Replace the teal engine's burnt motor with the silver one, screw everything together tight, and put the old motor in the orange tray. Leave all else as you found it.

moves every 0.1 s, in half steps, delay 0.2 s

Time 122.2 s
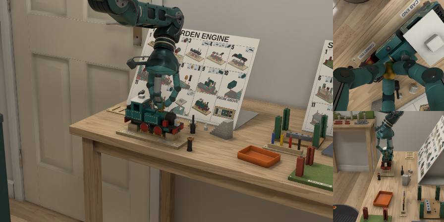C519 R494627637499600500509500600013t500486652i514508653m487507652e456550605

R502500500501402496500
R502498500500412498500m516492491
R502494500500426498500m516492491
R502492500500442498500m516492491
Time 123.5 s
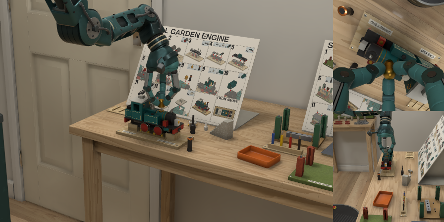C519 R495625637500600500416500555013t500486652i514508653m487507652e443563592

R500500500498554502500m512495494
R502498502498572502500i487492493m512495494
R502498502498584500500i486491492m513495493
R502498500498590500500t500510495i485491491m514494492
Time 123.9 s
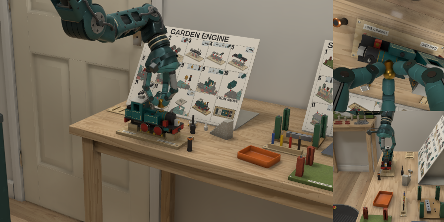C519 R494625637499600499440500580013t500486652i514508653m487507652e447558598

R500500500498592502500t500512494i483490490m516493491
R500498500498592502500i482489490m516493491
R500498498498592500500i483489490m516493491
R500498498498592500500i483489490m516493491
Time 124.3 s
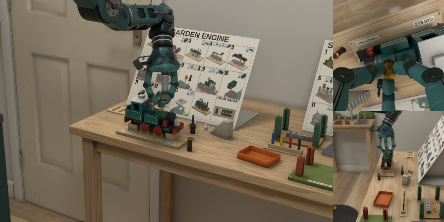C519 R494625638499600499500501600013t500486652i514508653m487507652e457548606

R502498500498592500500i483489490m516493491
R502498500498592500500i483489490m516493491
R502498498498592498500i483489490m516493491
R500500498498592498500i483489490m516493491
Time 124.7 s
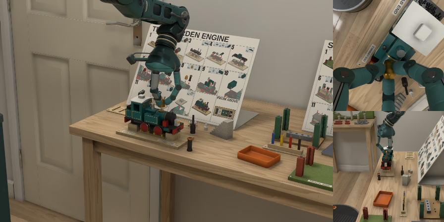C519 R495625638498600498561502580013t500486652i514508653m487507652e467538609

R500500498498592500500i483489490m516493491
R500498500500592500500t501512494i483489489m516493491
R500498500500590498500t501512494i483489489m516493491
R498498498498586498500t501512494i483489490m516493491
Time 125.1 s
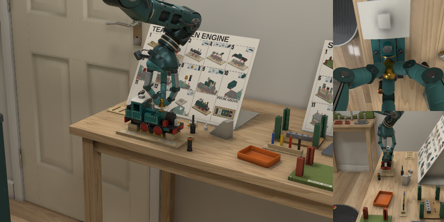C519 R495625638498600498596502526013t500486652i514508653m487507652e468544602

R500494498498572500500t501512494i483489490m516493491
R498492500500556500500t501512494i483489490m516493491
R494482501502538498500t501512494i483489490m516493491
R485472504502524498500t501510495i485490492m514494493
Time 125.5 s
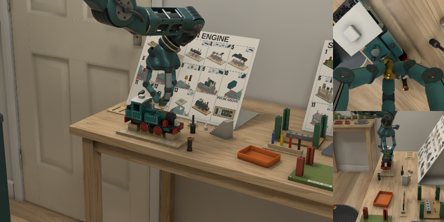C519 R495624638498600498597501475013t500486652i514508653m487507652e463553593

R463464512500514498500t501508496i488492493m511496494
R435466522500510500500t501508496i487491492m511496494
R416474530500512500500t501508496i487491492m511496494
R409484535500512498500t501510495i486490491m514495493
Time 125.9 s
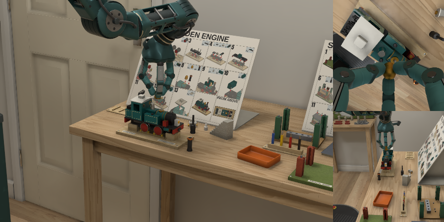C519 R487617640499600499592501462013t500486652i514508653m487508652e455559589

R414512542502512498500t501508496i487491492m512496494
R427542546502510500500t501508496i487491493m512496495
R441570549500508500500t501509496i486491492m513495494
R451584550500506500500t501510495i485490491m514494493
